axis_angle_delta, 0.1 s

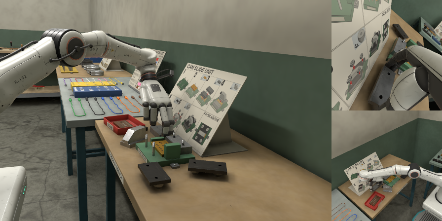R 642 348 24, 0 0 -100, 7 -100 0, 121, tips 21 -5 177, 34 138 178, 9 137 178, -14 57 94, -30 56 85. Base. Camera 316 -655 389, 32 91 -26, 95 -32 4

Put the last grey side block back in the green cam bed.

position: 0.0 0.0 0.0; gripper: 11.9; thumb: 0.0 0.2 0.0; index: 0.0 -0.1 0.0; middle: 0.0 -0.1 0.0; ring: 0.0 0.0 0.0; little: 0.0 0.0 0.0
base: 0.0 0.0 0.0
